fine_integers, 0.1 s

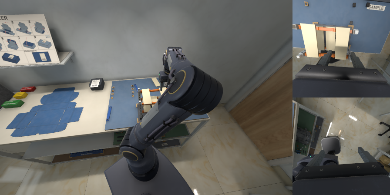R 390 -297 396, 0 0 -100, 0 -100 0, 110. L 409 355 283, 0 0 -100, 86 -51 0, 62. Base. Head 53 49. Camera 20 62 726, 40 53 -75, 80 -61 0
38955,-29688,39612,-31403,-1,31,11000,40913,35458,28344,-27258,-15601,-11,6215,0,0,0,9206,8499

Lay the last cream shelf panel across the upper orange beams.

38987,-29677,39608,-31401,-1,35,11000,40862,35454,28869,-27263,-15604,28,6215,-1,0,0,9177,8493
